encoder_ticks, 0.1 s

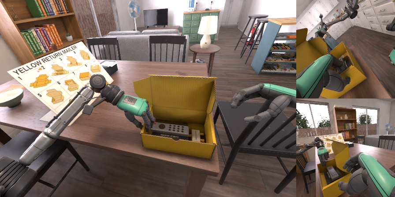R joints 56 43 -27 87 118 -71 -16, 554 -125 905, -34 72 -61, 70 63 35, 37, tips 15 22 124, 21 73 125, 4 73 125, -13 74 122, -27 76 109. L joints 46 44 -20 99 98 -87 -59, 503 167 813, 1 -25 -97, 0 97 -25, 3, tips 15 -39 123, 20 -57 125, 5 -57 125, -10 -43 56, -22 -41 51. Torso joints 138. Base. Head 18 22. Camera 206 29 1188, 75 29 -60, 30 -95 -8
2686,2541,1738,3039,3394,1242,1870,37,15,22,124,21,73,125,4,73,125,-13,74,122,-27,76,109,2576,2547,1818,3180,3166,1060,1376,3,15,-39,123,20,-57,125,5,-57,125,-10,-43,56,-22,-41,51,138,0,0,2048,2252,2299

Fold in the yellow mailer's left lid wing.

2695,2544,1737,3056,3372,1217,1807,39,15,20,125,21,74,125,4,73,125,-13,74,122,-27,76,109,2571,2540,1808,3169,3158,1064,1367,0,20,-73,104,20,-37,116,4,-38,115,-10,-43,56,-21,-41,51,138,0,0,2048,2252,2300
